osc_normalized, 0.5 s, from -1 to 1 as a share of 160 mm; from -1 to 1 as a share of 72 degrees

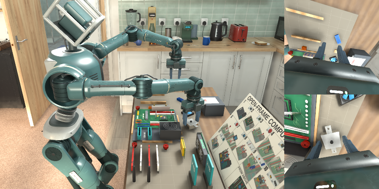R 609 -46 51, 0 0 -100, 89 47 0, 68. L 554 268 167, 1 0 -100, 100 0 1, 38. Base. Camera 376 -1080 683, -2 91 -42, 100 2 0

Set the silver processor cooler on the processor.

[-0.002, 0.001, -0.060, 0.000, 0.000, 0.000, -0.24, 0.000, 0.000, 0.000, 0.000, 0.000, 0.000, 0.32, 0.000, 0.000, 0.000]
